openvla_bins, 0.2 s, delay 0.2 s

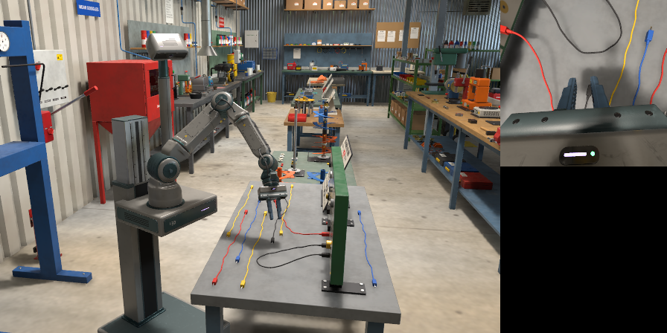R 101 198 1710, 12 94 -32, -98 6 -19, 22. Base. Camera 773, 0 -96 -28

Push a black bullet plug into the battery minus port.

126 142 134 128 138 131 51 128 128 128
